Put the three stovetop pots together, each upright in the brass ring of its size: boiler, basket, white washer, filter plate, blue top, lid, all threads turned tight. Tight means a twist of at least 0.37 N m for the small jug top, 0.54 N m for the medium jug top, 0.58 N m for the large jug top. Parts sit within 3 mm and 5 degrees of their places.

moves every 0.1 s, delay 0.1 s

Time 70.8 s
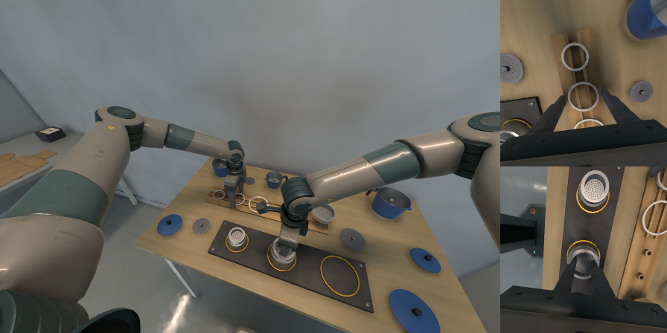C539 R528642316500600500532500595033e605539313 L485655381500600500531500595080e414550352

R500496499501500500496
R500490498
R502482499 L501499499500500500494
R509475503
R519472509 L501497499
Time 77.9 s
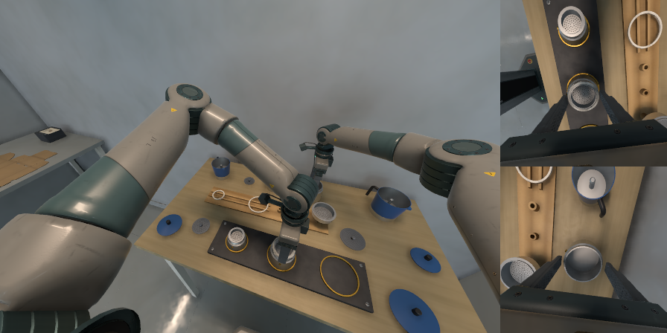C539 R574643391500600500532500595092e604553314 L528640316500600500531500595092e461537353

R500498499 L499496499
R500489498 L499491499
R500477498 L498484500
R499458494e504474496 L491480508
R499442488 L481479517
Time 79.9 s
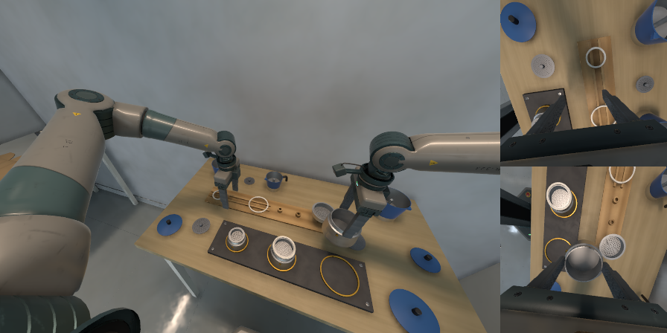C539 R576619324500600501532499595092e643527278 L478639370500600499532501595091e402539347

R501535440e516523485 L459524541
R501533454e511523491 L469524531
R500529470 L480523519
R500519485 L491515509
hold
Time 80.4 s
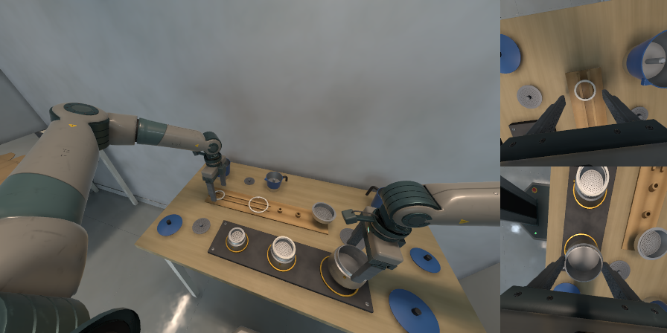C539 R576633302500600500532500595092e650536271 L463649386500600499532501595091e396546345

hold
hold
hold
hold
hold
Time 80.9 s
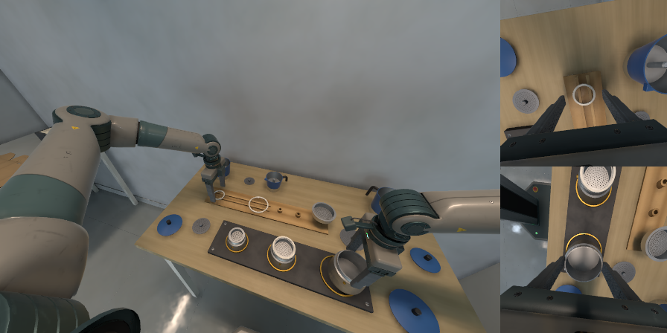C539 R576636300500600500532500595092e650537272 L462651387500600500531500595091e396547345

hold
hold
L501499499
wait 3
L500499499500500500484
R498499499 L500500499
R495499500 L500502499
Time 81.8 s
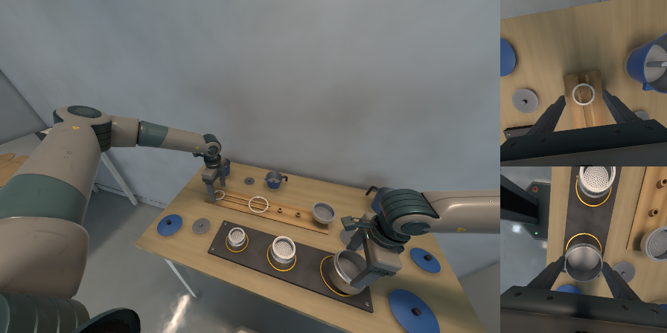C539 R576636300500600500532500595092e650537272 L462651387500600500531500595083e397547346

R493499500 L500504499
R493500501 L499505499
R493500500 L499505500
R494501500 L499505500
R495503500 L500505500
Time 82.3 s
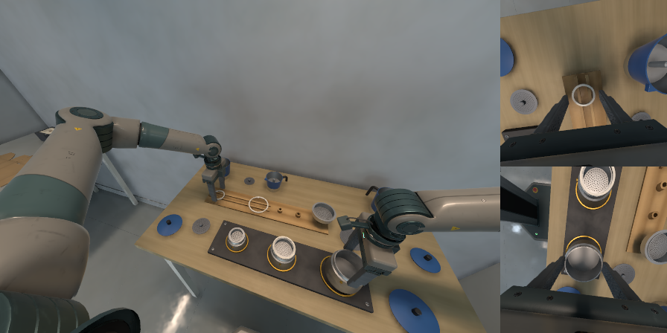C539 R574636301500600500532500595092e648538274 L462653387500600500531500595075e397548346

R497504500 L500505499
R499505499
R500505499 L500501499
R500506498
R500505499
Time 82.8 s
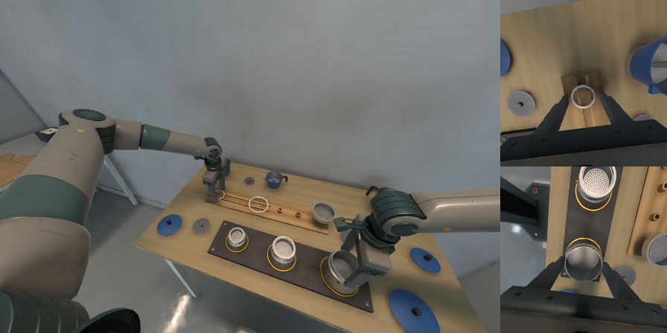C539 R573638301500600500532500595092e647539276 L462655387500600500531500595075e398549346

R500503499
R500501499
hold
hold
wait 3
R499500499500500500521 L500499499500500500478
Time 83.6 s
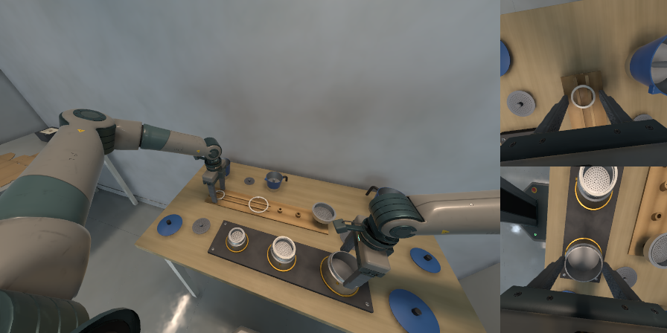C539 R573640301500600500532500595092e648540276 L462655387500600500531500595075e398549346

hold
R500499499
R500497499
R500491499 L500499499500500500494
R500484500e500487497 L500497499
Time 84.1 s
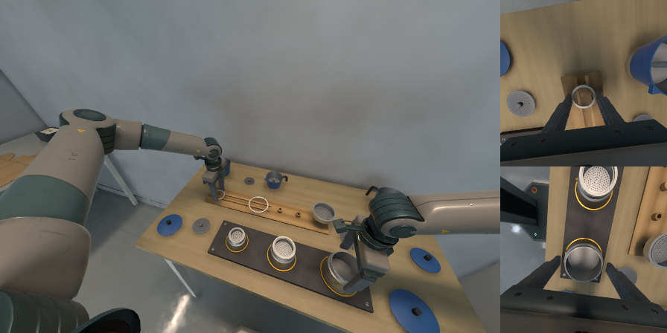C539 R573639301500600500532500595113e648540276 L462655387500600500531500595058e398549346

R500475507 L500492499
R500470517 L500484498
R500472534 L503473491
R501478550e486486515 L507465482
R502487562e481492523 L514464466
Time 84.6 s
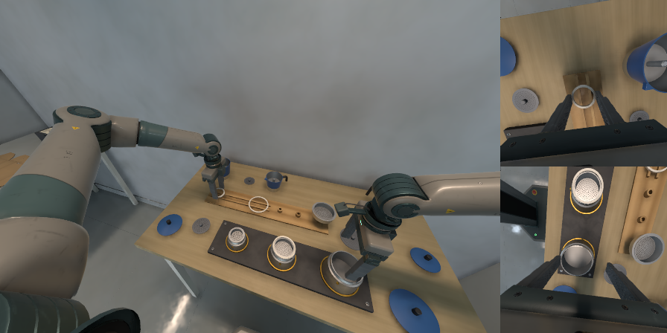C539 R573629308500600500532500595113e647534276 L463650386500600500531500595058e397547346

R502493566e479497527 L520467452
R502499567e478503529 L524473442
R502504567e476508531 L525477437
R502510566 L526482435
R501516561 L527485434e515487505
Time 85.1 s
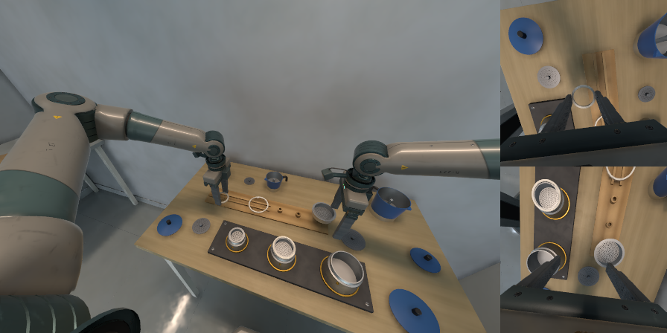C539 R574628336500600499532501595113e638532286 L471638366500600501531499595058e395539344

R501520547 L527490433e521489508
R501521532 L528493433e528492511
R501516516 L527500435e532498513
L525507439e536504514
L518514455
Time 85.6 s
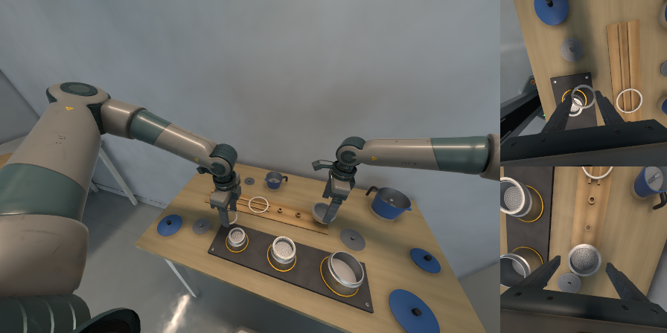C539 R574636352500600499532501595113e631538295 L482635339500600501531500595058e403534346

L511517472
L504513488
hold
hold
R500499499
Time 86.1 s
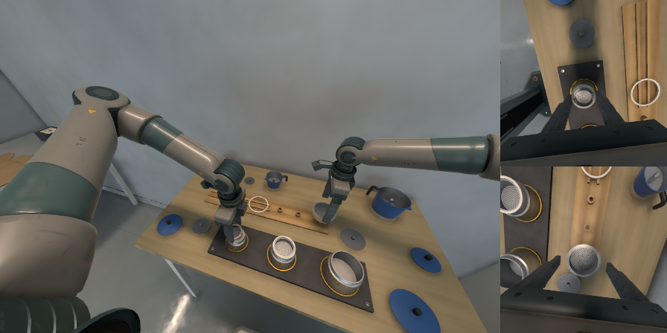C539 R574635352500600500532500595113e631539295 L486640330500600500531500595058e411537350

hold
hold
hold
L500500499
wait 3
R500499499500500500460
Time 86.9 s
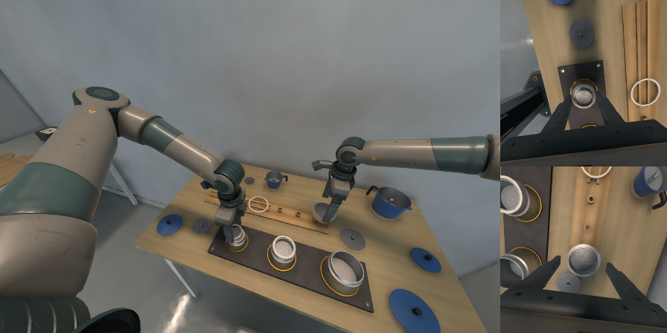C539 R574635352500600500532500595113e631539295 L486640330500600500531500595058e411538350

R500499499500500500460
R500499499500500500460
R500499499500500500465
hold
hold
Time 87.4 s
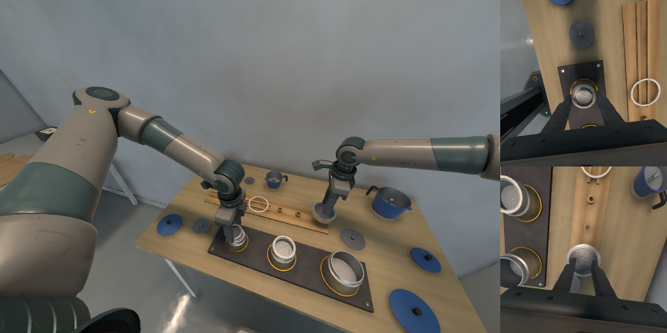C539 R574635352500600500532500595037e631539295 L486640330500600500531500595058e411538350

hold
L501499498
L503499498
R499501498 L504499497
R499504499 L505500497
R499506499 L505500497
R500506499 L504500498
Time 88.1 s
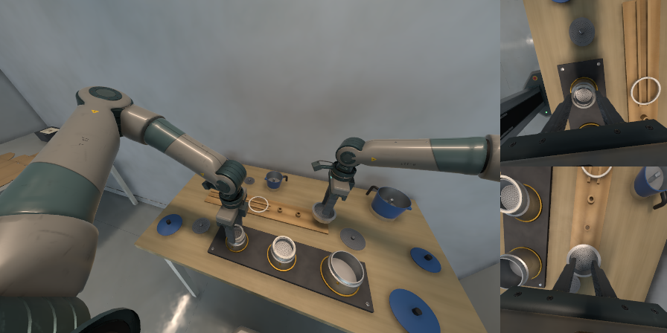C539 R574636352500600500532500595037e631539296 L487640330500600500531500595058e412538351

R500506499 L503501498
R500506499 L501502498
R499506499 L501503498
R499506499 L500504499
R499506499 L500505499
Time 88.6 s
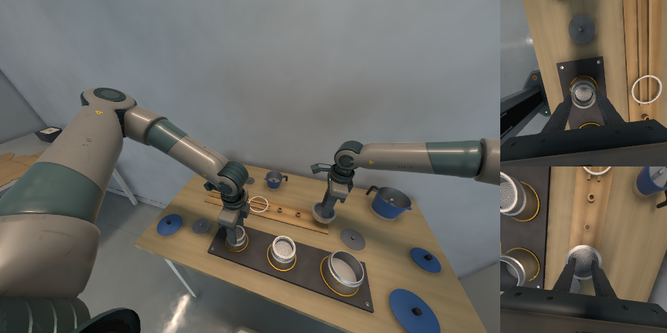C539 R574639352500600500532500595037e630541296 L488641329500600500531500595058e414539351

R500506499 L499505499
hold
L500501499
hold
hold
hold
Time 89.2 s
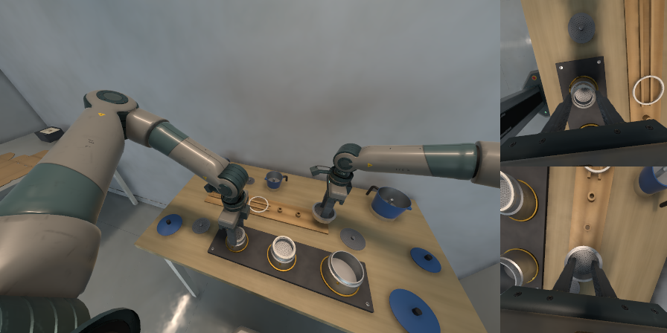C539 R574641352500600500532500595037e630542296 L488642329500600500531500595058e414540351

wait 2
R500499498501500500517 L500498499501500500517
hold
L500497499
R499498499 L500497499500500500500
R499491499 L500491499
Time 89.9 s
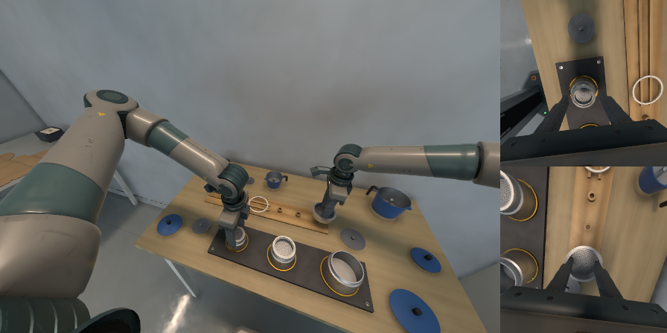C539 R574641352500600501532500595051e631542296 L488642329500600500531500595075e414540351

R499482498 L500486501
R500469494 L501480510
R500461486e504476491 L502479522e494484496
R500458471 L505483539e495488497
R501460456 L507489553e498492498
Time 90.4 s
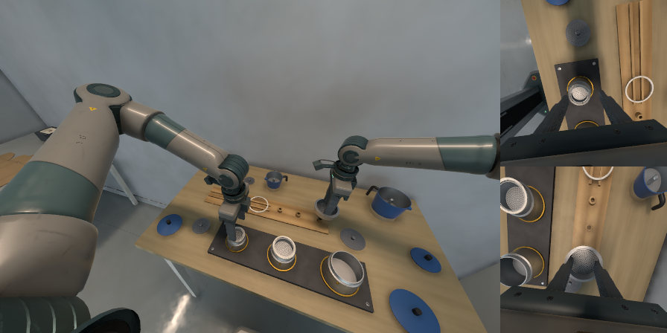C539 R574632350500600501532499595051e632538294 L489636334500600500531500595075e413536350

R501466444 L508496562
R501471438499500500500 L508500565
R501475434 L508503566
R501478432e522486466 L508505565
R501483431e521488466 L508508565
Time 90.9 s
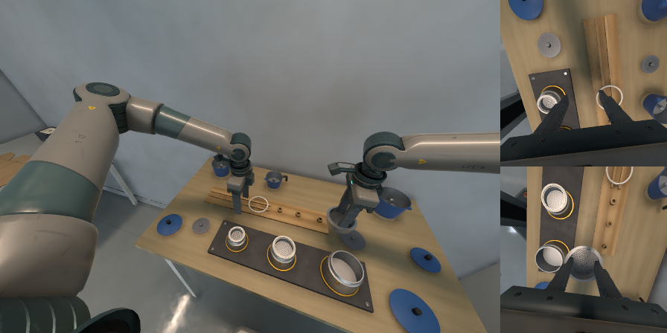C539 R574619327500600501532499595051e640528281 L492635360500600499531501595075e413536350

R501488432e519491468 L508509565
R501499439e516499474 L508511565
R501510451 L508512565
R500526469 L508515564
R499537484 L508517564
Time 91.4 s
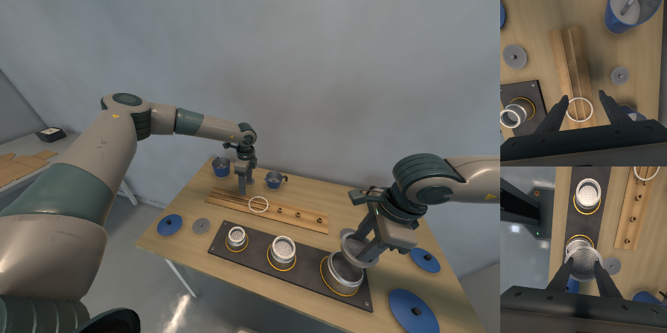C539 R575617303500600501532499595051e648525269 L496639387500600499531501595075e421542354

R499538494 L507520563
R499531498 L507523559
R500518499 L505525548
L504524534
L502517518
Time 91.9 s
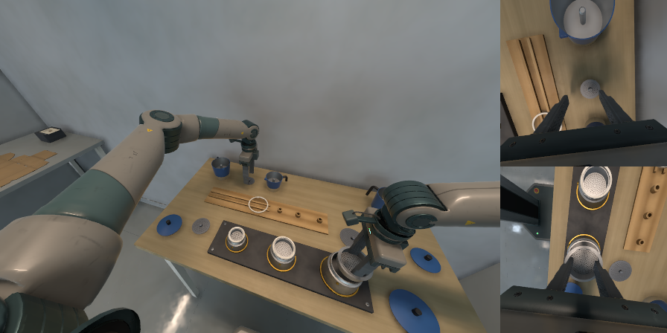C539 R575630300500600500532500595051e649534271 L498649411500600499531501595075e437554356

hold
R498499499
L499500500
hold
hold
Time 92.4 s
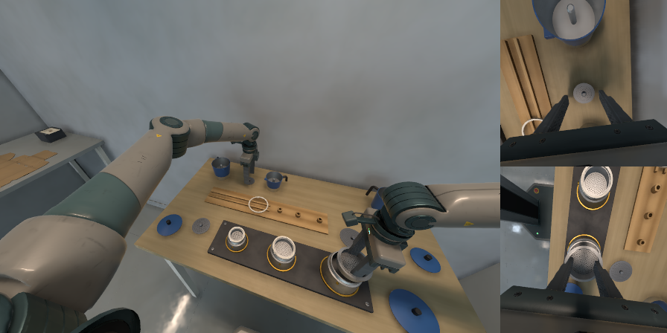C539 R575631300500600500532500595051e649535271 L499652414500600500531500595075e442558356

L500499499
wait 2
L499500499500501500460
R497499500 L499502499500501500460
R495500501e495497507 L499504499500500500466
R494500502 L499504499
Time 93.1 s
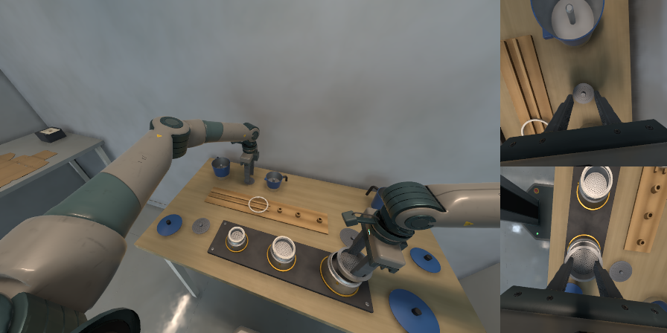C539 R575631300500600500532500595051e649535271 L499652415500600500532500595037e442558356

R494500501 L499505499
R496501500 L499505499
R498503499 L500505499
R499504499 L500505499
R500505499 L500505499
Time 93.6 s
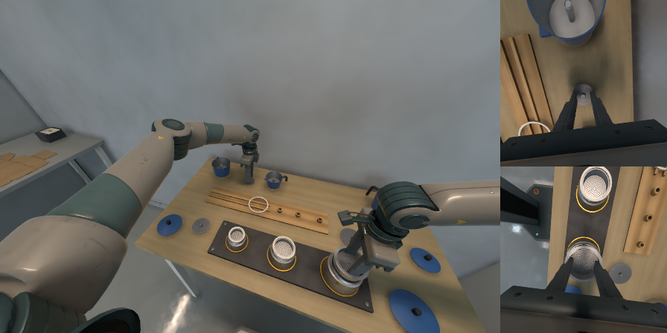C539 R573631301500600500532500595051e648534274 L499655415500600500532500595033e442560356

R499505499 L499505499
R499505499
R499505499 L498502499
R499506499 L499500499
R500506499
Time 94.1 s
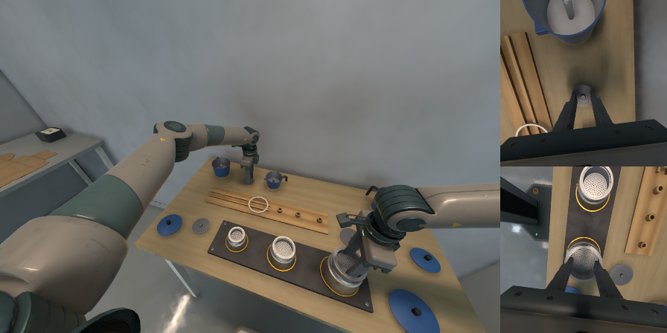C539 R573634301500600500532500595051e647536274 L499657415500600500532500595033e443561356

R500506499
R500505499
R499505499
R499505499
R499505499
